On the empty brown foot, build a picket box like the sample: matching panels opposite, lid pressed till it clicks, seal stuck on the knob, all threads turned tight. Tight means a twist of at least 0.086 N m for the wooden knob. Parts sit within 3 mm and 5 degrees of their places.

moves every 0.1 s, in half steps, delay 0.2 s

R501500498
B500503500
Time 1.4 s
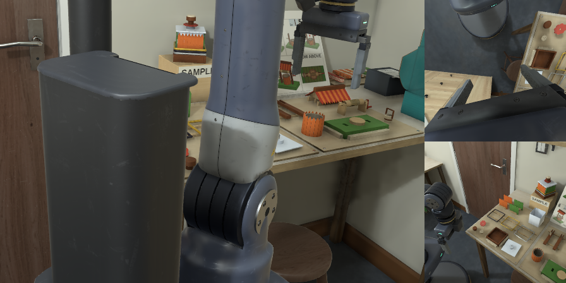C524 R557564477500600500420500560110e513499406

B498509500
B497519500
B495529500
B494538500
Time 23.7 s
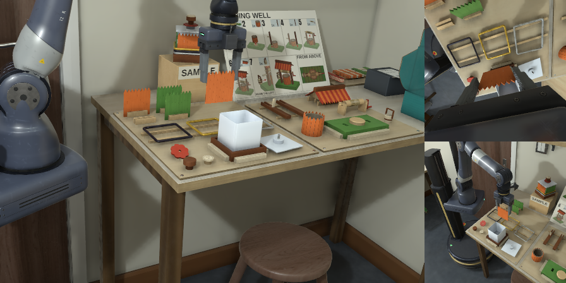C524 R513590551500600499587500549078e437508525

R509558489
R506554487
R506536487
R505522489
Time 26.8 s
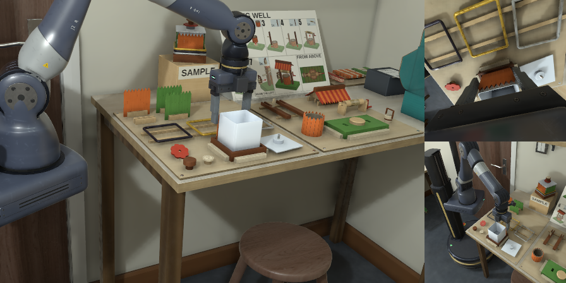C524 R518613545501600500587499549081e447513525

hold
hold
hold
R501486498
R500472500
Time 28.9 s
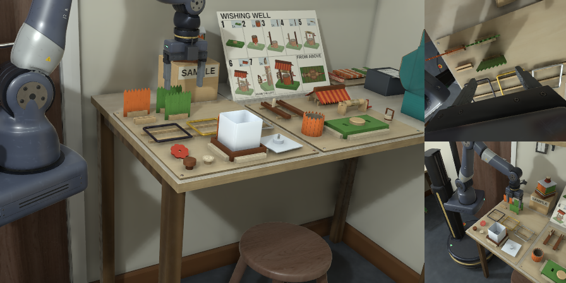C524 R484604583500600502587499549088e427506535

R491500506
hold
hold
hold
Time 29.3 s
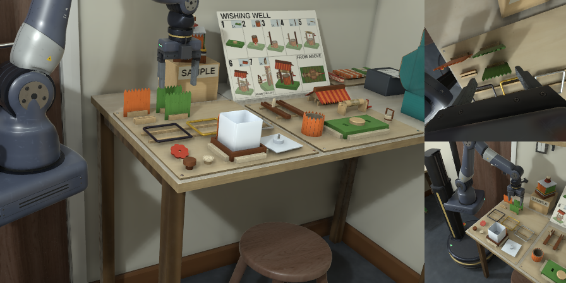C524 R482605586500600502587499549088e427506535

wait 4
R501510498
R499522497502500501500
R499534497
R498538499
R500532500
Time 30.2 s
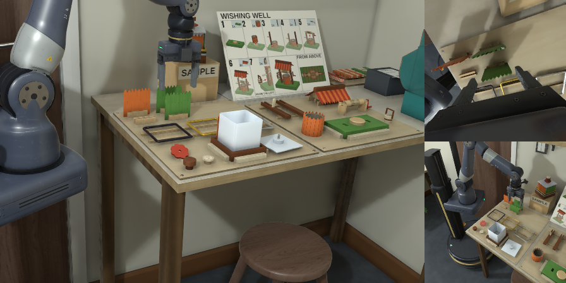C524 R482608586499600503587500549088e428507536

R498522499
R499512497
R500506500
hold
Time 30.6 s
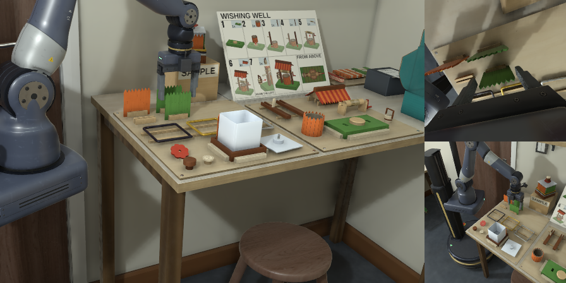C524 R482614586499600502587500549088e430508538

hold
R499498497500500500481
hold
hold
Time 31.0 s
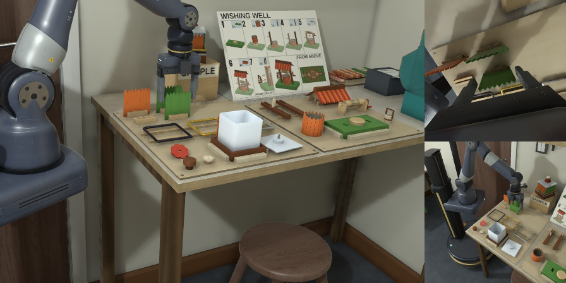C524 R482615586499600503587500549088e430509538

hold
hold
hold
R500486500
R500474500
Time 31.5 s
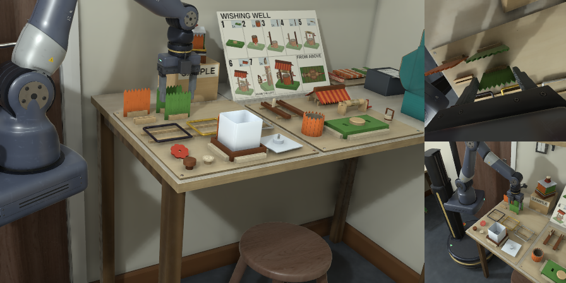C524 R482615586499600502587500549078e430509538

R501462498
R503458495500502500500
R516460486499512502500
R532468475499526502500
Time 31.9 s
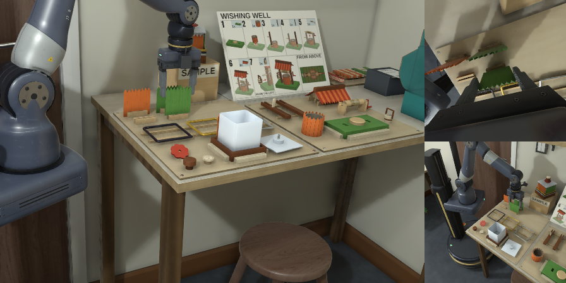C524 R482609586499600502587500549078e428507536

R553470460499542502500
R568466448497552501500
R575464441497560501500
R578464440497562501500
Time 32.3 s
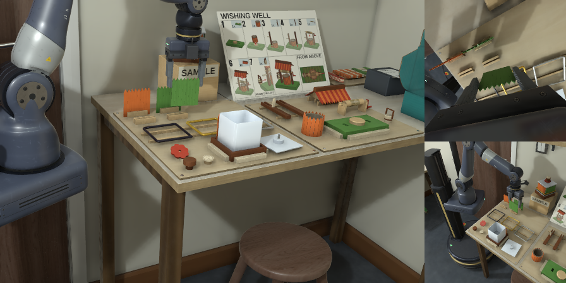C524 R491601579498600502596501527078e431507533

R581462440497562501500
R578464440496560500500
R569468447496554500500
R556474457498544499500
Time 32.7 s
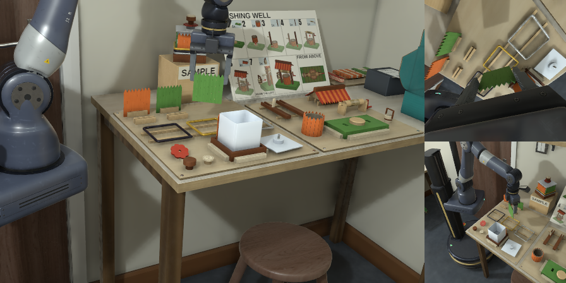C524 R508593566498600501598502481078e438509530

R543480466498534499500
R533490474498526499500
R538496470498532499500
R550498463497540501500
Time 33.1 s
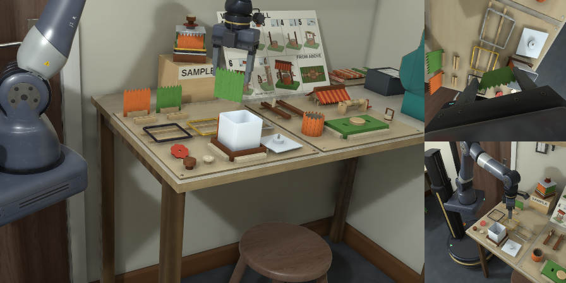C524 R519588558498600500588502452078e444512528

R559500455497546501500
R564502451498550499500
R557506455498546499500
R543514466498536499500
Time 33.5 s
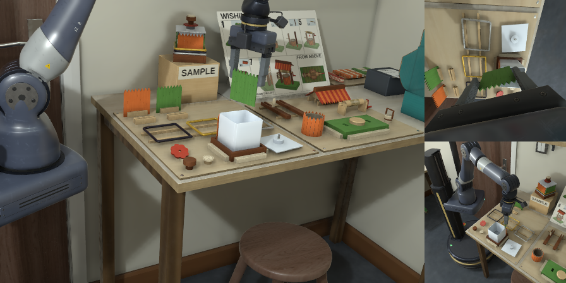C524 R530588549498600499569501427078e453517526

R524534480498520499500
R512552489498510499500
R497558493
R488556493
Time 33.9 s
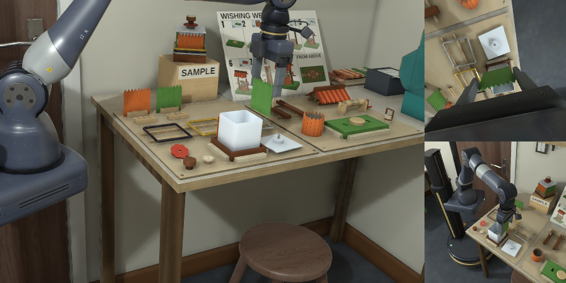C524 R539594543498600499551500414078e459522525

R484540492
R485522493
R492508495
hold
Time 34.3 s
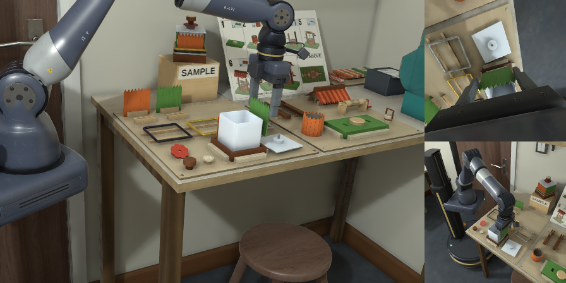C524 R537604541498600499550500413078e459522525

R498498499
hold
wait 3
R497510498503502502500
R494522498507502504500
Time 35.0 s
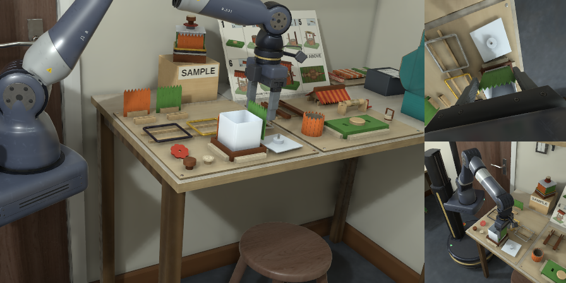C524 R536605541498600499550500413078e459522525

R495524497507500504500
R498518496506500502500
R499510497
R500504496
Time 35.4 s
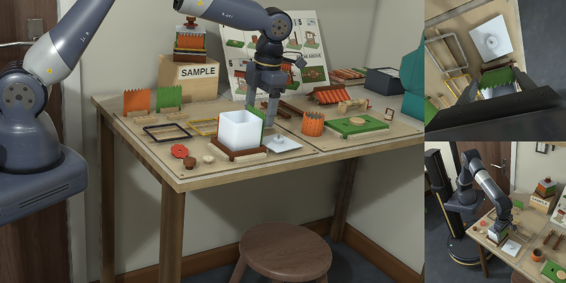C524 R536609541496600503549504413078e460523524

R498504499496500495500
R496508502493500493500
R497510505494500494500
R498512503
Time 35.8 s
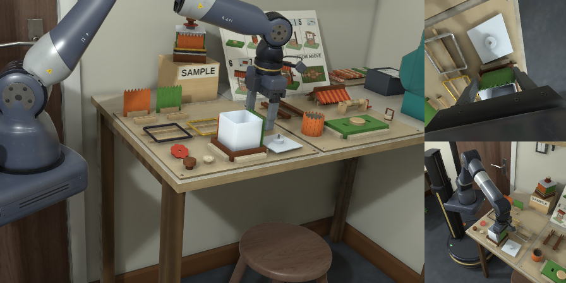C524 R536611540498600502549503413078e460522524

hold
R500502500501500498500
hold
hold
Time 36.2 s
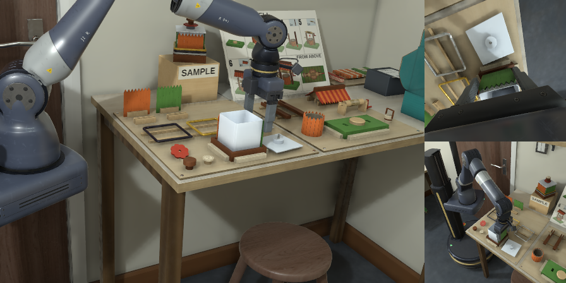C524 R535613541499600500549500413078e460522525

R500502500501500498510
hold
hold
hold
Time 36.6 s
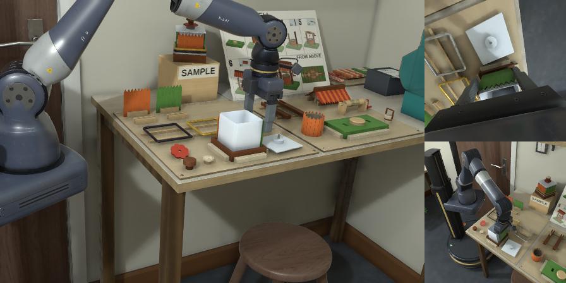C524 R536613541500600500549500413084e459522525

hold
hold
R498484499
R498470499
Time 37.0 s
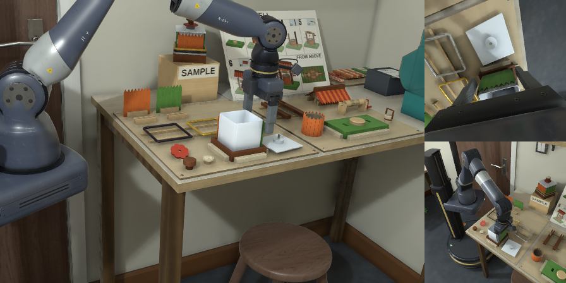C524 R536613541500600500549500413088e459522525

R497450501
R495440504500498500500
R487444513500490500500
R473464523499480502500
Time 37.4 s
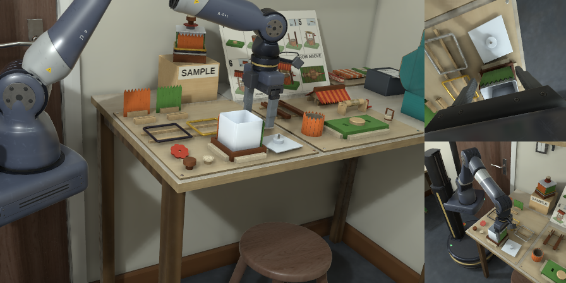C524 R535605541500600500549500413088e456520524

R454482542500466500500
R438494558502456501500
R425496566502448501500
R424498568502446501500
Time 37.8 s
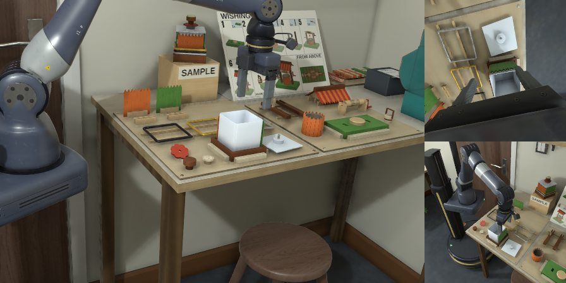C524 R528599548500600500565500424088e449515527

R421498573503442499500
R422498571503444499500
R422498571502444501500
R422498571502442501500
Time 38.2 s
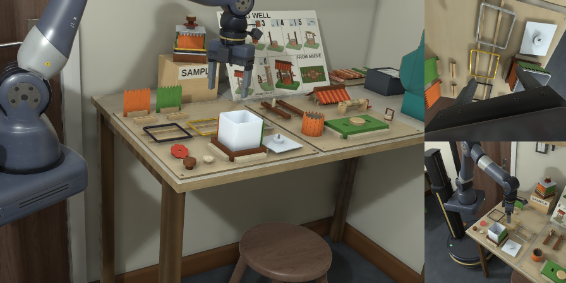C524 R512599564500600501590501457088e439510531

R422498571502442501500
R423498570503444499500
R425500571503446499500
R428498566502448501500
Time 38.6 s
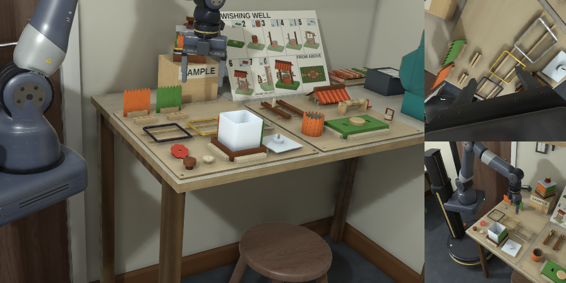C524 R495599579499600501600501499088e431507534

R438500558502454501500
R450502546502462501500
R461516535502472501500
R470528526502480501500
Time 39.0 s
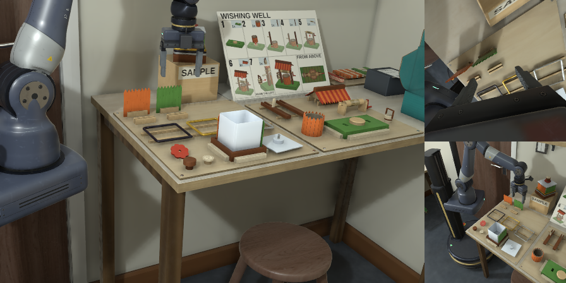C524 R481599593499600502594500535088e426507538

R480528516500486500500
R487518509500490500500
R496508502
hold
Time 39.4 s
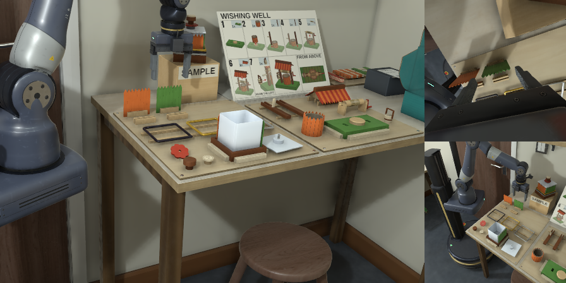C524 R475604598499600502587500549088e426508541

R500500500
hold
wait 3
R499510497501500498500
R499522497
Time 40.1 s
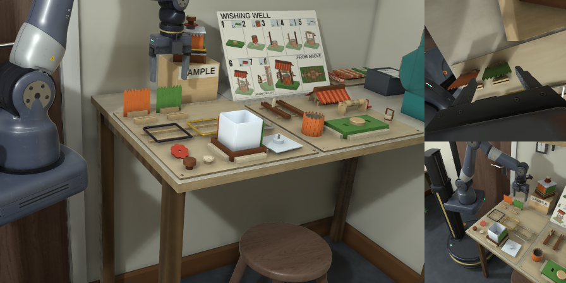C524 R474605599499600502587500549088e426508541

R499532497
R499538497
R498530499
R500522500
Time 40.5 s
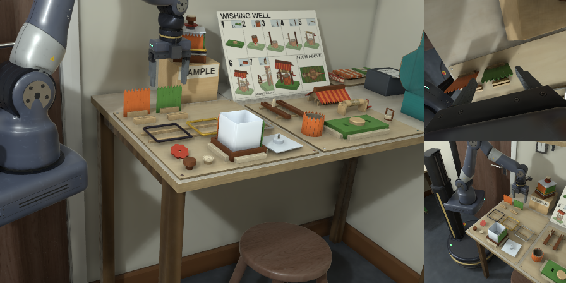C524 R474610599499600502587500549088e427509543

R500512500
hold
hold
R499498497500500500481
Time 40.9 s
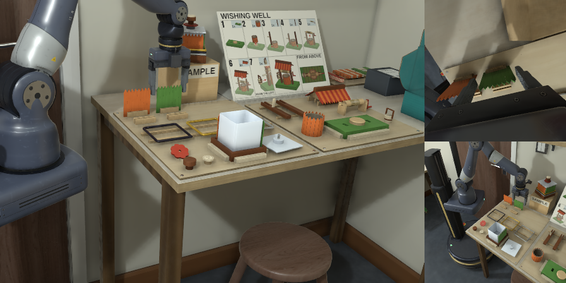C524 R474615599499600502587500549088e428510544

hold
hold
R500500500
hold
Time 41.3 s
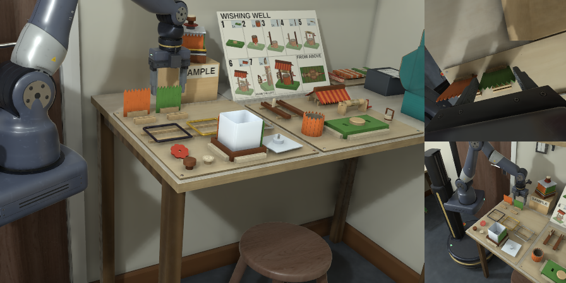C524 R474614599499600502587500549078e428510544

hold
R501488498
R501476498
R499462497
R502456494500496500500
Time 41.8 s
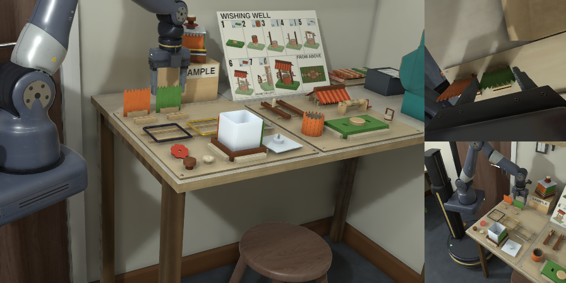C524 R474613599499600502587500549078e428509543

R508462479500488500500
R517472461500478500500
R530476438501464498500
R539474420501450498500
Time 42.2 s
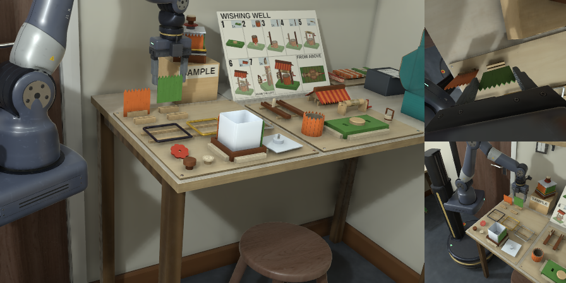C524 R476605596499600502584499555078e426507539

R543472409499444497500
R546470404499442497500
R545470406498442499500
R545470406498442499500
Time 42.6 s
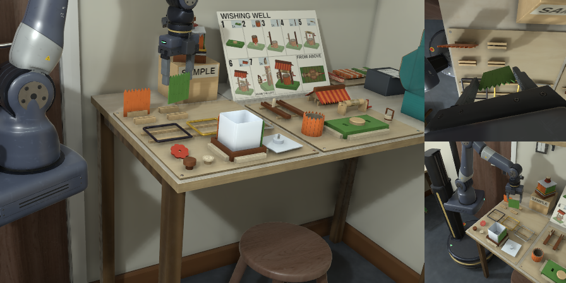C524 R484599579500600503558498581078e424504529

R545470406499442497500
R546470404499440497500
R544472407498442496500
R547474407498440496500
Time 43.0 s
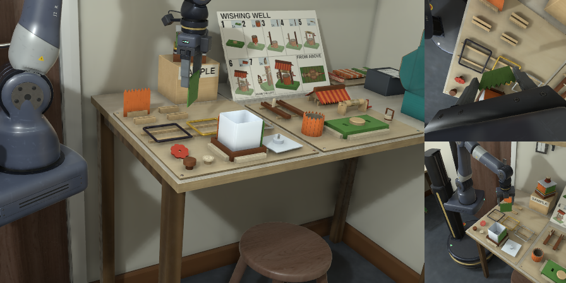C524 R494593558500600503519497598078e423503522

R546482408498442499500
R544492412498444499500
R536498424497452498500
R528500440498462496500
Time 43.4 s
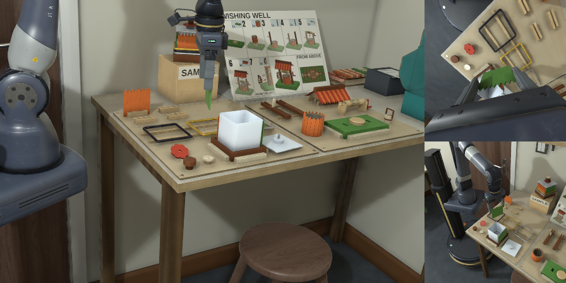C524 R504588538501600503475498597078e426503518

R520504461498474499500
R511512479498486499500
R504532490
R500552496
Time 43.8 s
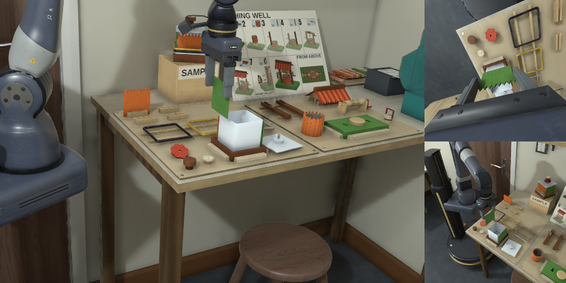C524 R509589527501600502452499588078e429504516

R505562503500500500500
R510560506
R512542507
R510522506
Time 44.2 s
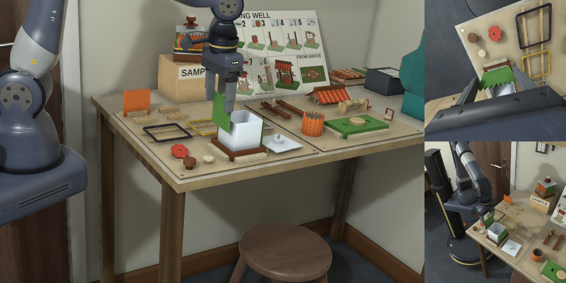C524 R511600527502600501451500587078e435506517

R507508504
hold
hold
hold
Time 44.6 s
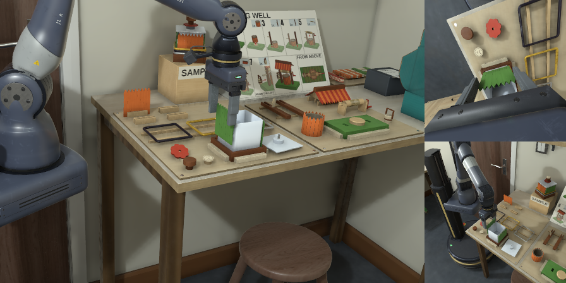C524 R513605528502600501451500587078e438507517

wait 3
R502510501497500498500
R503522502496500495500
R502524504496500495500
R499518502495500497500
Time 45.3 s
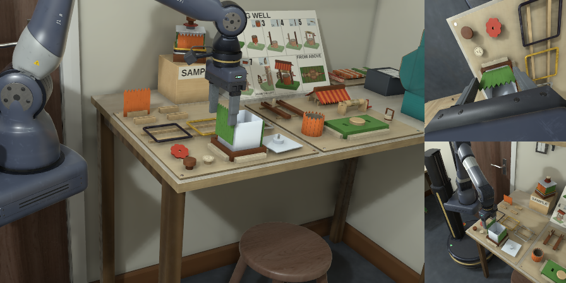C524 R513606528503600500451502587078e438508518

R497510501
R496506502
R500506500505500503500
R502510497507500507500
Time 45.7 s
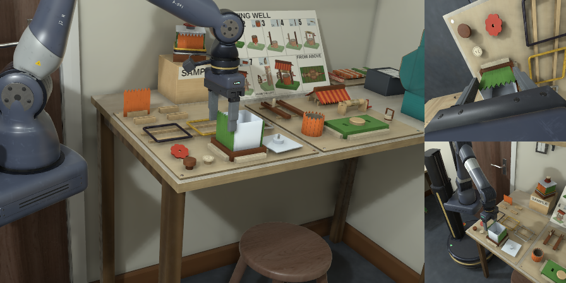C524 R513610528505600497451505587078e439508518

R502512497506500506500
R499512497502500504500
hold
hold
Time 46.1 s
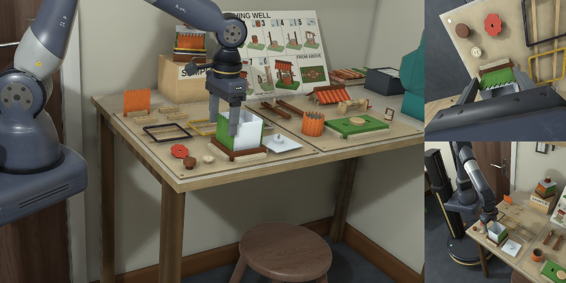C524 R513612528501600501451500587078e442510518

R498502499
hold
R498502499499500502510
hold
R500500500500500500500
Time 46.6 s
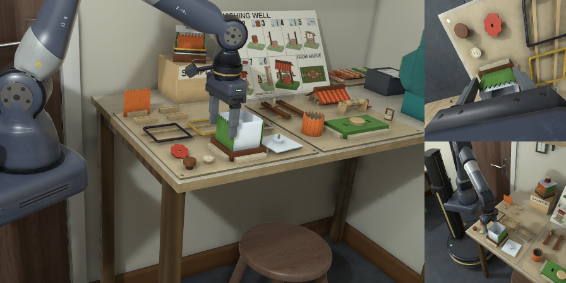C524 R513612528501600501451500587078e442510518

hold
hold
hold
hold
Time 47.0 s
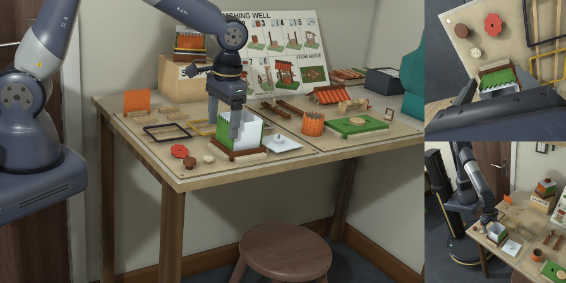C524 R513613528501600501451500587088e442510518

R498486499
R498470499
R500452500
R496440502500496500500
